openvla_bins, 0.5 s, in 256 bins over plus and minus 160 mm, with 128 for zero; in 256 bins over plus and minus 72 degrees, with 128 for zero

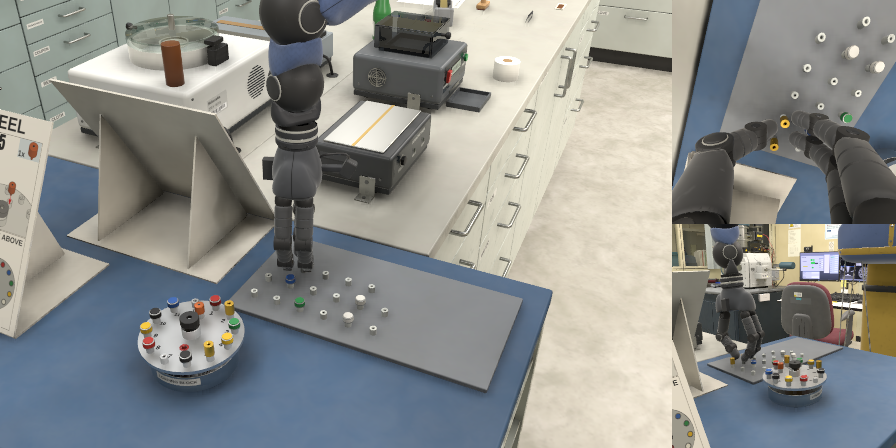R -56 43 1062, -1 89 46, -10 46 -88, 16, tips 0 -20 176, 15 19 178, -15 18 178. Base. Camera 659, 0 -84 -55

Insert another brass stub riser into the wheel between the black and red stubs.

128 128 129 128 128 128 12 128 131 128 128 124 128 128 124 128 128 128 128
